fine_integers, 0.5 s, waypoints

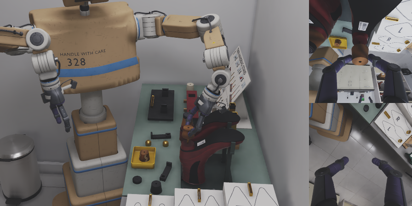R 386 -168 341, 7 13 -99, 96 26 10, 57, tips 0 -37 146, 0 36 147. L 460 280 268, -9 -43 -90, 98 -21 0, 35, tips 0 25 146, 0 -26 146. Base. Camera 1560 -250 1106, -81 29 -51, 33 94 1
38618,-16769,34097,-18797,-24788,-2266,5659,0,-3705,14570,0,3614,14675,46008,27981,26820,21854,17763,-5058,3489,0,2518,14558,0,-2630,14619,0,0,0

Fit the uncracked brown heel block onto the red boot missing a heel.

38610,-16761,34101,-18795,-24783,-2279,5618,0,-3707,14583,0,3587,14672,45930,27978,25582,21857,17766,-5044,2038,0,870,13986,0,-129,13725,9,7,-2
